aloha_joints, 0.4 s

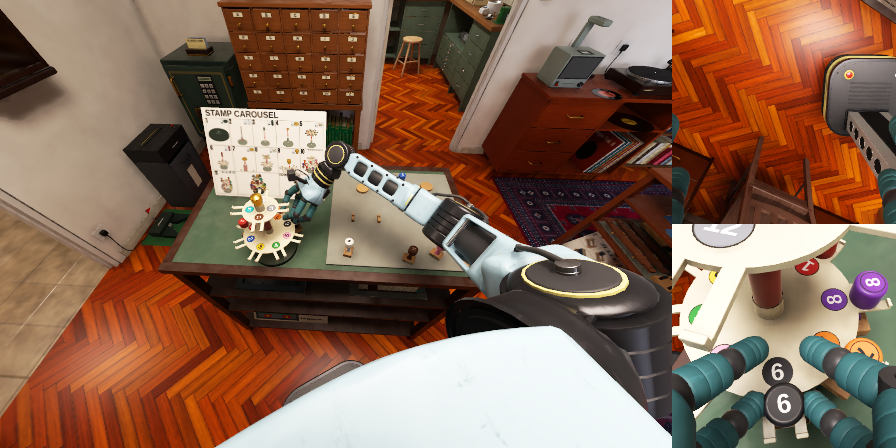R joints 45 32 -42 76 89 -75 27, 554 -95 123, 5 71 -70, 100 -8 -1, 16, tips 18 -16 131, 19 16 131, -19 17 131, -19 -18 131. L joints 37 130 -21 113 -53 97 -85, 292 450 398, 0 0 -100, 0 -100 0, 112, tips 19 66 131, 19 -66 131, -19 -66 131, -19 66 131. Torso joints 749. Base. Head -26 52. Camera 120 -32 621, 55 -27 -79, -44 -90 0
[0.651, 2.263, -0.367, 1.974, -0.922, 1.693, -1.481, 1.00, 0.019, 0.066, 0.131, 0.019, -0.066, 0.131, -0.019, -0.066, 0.131, -0.019, 0.066, 0.131, 0.786, 0.552, -0.735, 1.322, 1.555, -1.302, 0.466, 0.14, 0.018, -0.016, 0.131, 0.019, 0.016, 0.131, -0.019, 0.017, 0.131, -0.019, -0.018, 0.131, 0.749, 0.000, 0.000, 0.000, -0.451, 0.916]

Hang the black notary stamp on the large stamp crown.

[0.654, 2.264, -0.368, 1.975, -0.921, 1.694, -1.482, 1.00, 0.019, 0.066, 0.131, 0.019, -0.066, 0.131, -0.019, -0.066, 0.131, -0.019, 0.066, 0.131, 0.863, 0.475, -0.754, 1.147, 1.583, -1.392, 0.288, 0.26, 0.018, -0.028, 0.131, 0.019, 0.027, 0.131, -0.019, 0.004, 0.123, -0.019, -0.004, 0.124, 0.749, 0.000, 0.000, 0.000, -0.450, 0.915]
